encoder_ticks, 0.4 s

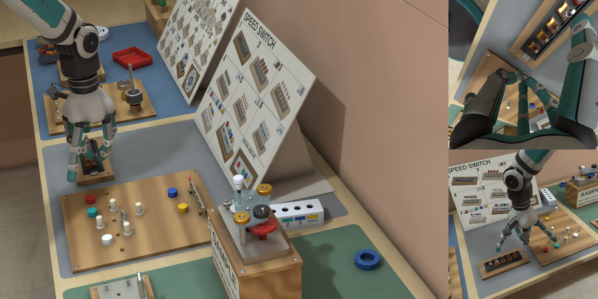R joints -36 43 97 -1 40 56, 511 333 880, 0 -1 -100, 94 -33 0, 8, tips 0 -12 147, 102 -33 138, 8 9 147, -7 10 147, -104 -34 136. Torso joints 720. Camera 335 -1027 1642, 28 82 -50, 93 -35 -6
1633,2538,3152,2042,2503,2687,8,0,-12,147,102,-33,138,8,9,147,-7,10,147,-104,-34,136,720

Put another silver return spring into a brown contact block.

1557,2619,2999,2046,2576,2610,0,0,-8,145,103,-33,138,6,6,146,-5,6,145,-103,-34,137,720
